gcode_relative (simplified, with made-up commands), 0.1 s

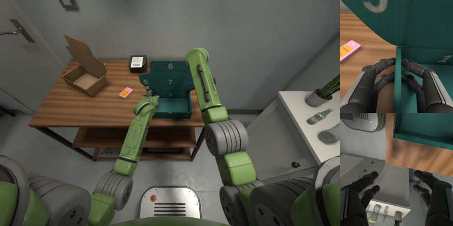R 537 -193 925, -10 -36 -93, 97 15 -17, 79, tips 18 -48 146, 18 47 146, -18 48 146, -18 -48 147. L 636 114 838, 79 2 -61, 1 -100 -2, 4, tips 18 13 145, 18 -7 145, -18 -7 146, -18 13 145. Base. Head 0 56. Camera 101 1 1479, 56 0 -83, 0 -100 0

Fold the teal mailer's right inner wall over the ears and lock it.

T1 G91 G1 X0.4 Y-0.5 Z-0.3 A0.0 B0.0 C0.0 S79.4
T2 G91 G1 X0.4 Y-0.4 Z-0.2 A0.0 B0.0 C0.0 S0.0
M100 (base) 21.2 -6.6 -0.1
